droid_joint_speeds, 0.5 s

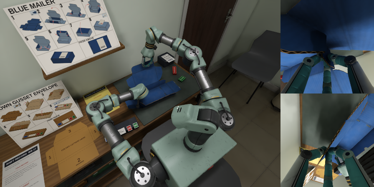R joints 114 21 -106 48 -94 109 2, 645 -177 221, 8 23 -97, -98 18 -4, 0, tips 0 -9 147, 6 6 145, -4 6 146. L joints 95 13 -99 105 -148 88 156, 553 -50 53, 54 -17 -82, 16 98 -10, 0, tips 0 9 144, 4 -3 145, -5 -3 145. Torso joints 286. Base. Camera -42 234 862, 57 -29 -77, -52 -85 -6

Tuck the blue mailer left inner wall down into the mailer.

[0.15, 0.37, 0.14, 0.94, -0.09, -0.26, 0.67, 0.71, 0.000, 0.000, 0.000, 0.000, 0.000, 0.000, 0.000, 0.000, 0.000, 0.00, 0.00, 0.00, 0.00, 0.00, 0.00, 0.00, 0.72, 0.000, 0.000, 0.000, 0.000, 0.000, 0.000, 0.000, 0.000, 0.000, 0.000, 0.000, 0.000, 0.000]
